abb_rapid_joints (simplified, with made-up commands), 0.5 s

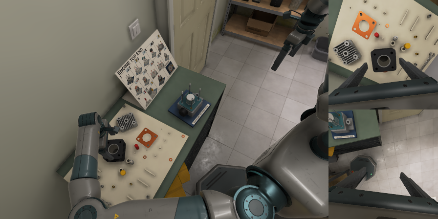R joints 159 -16 130 133 35 50 109, 353 -399 328, 0 0 -100, 0 -100 0, 128. L joints 97 60 -102 89 -86 83 -96, 621 467 119, -1 -1 -100, -83 56 0, 118. Torso joints 742. Base. Camera 168 412 988, 44 -27 -86, -62 -78 -6
T_ROB_R: MoveAbsJ [159.0,-15.8,129.8,133.0,34.8,50.4,109.4], v10, fine, tool0;
T_ROB_R: g_MoveTo 128.0;
T_ROB_L: MoveAbsJ [96.5,60.4,-102.4,89.1,-86.3,83.4,-95.7], v10, fine, tool0;
T_ROB_L: g_MoveTo 118.5;
Set_torso [742.3];
Set_base [0.0,0.0,0.0];

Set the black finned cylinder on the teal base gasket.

T_ROB_L: MoveAbsJ [94.7,60.8,-102.7,88.8,-87.7,81.1,-97.9], v50, fine, tool0;
Set_base [0.1,0.2,0.0];
